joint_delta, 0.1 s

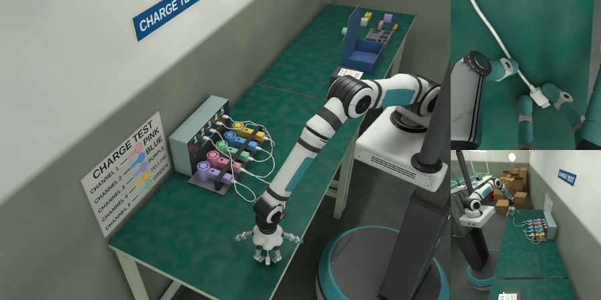R joints -73 62 78 -6 43 -49, 259 576 16, 6 -7 -100, -58 81 -9, 40, tips 0 -28 147, 113 -37 129, 17 23 146, -17 22 146, -113 -37 129. Torso joints 759. Base. Camera -248 1257 1218, 53 -54 -65, -75 -65 -7

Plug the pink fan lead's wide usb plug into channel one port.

R501503499499499500492t500505500i500500500m498497500r503498500l500500500 B500500500
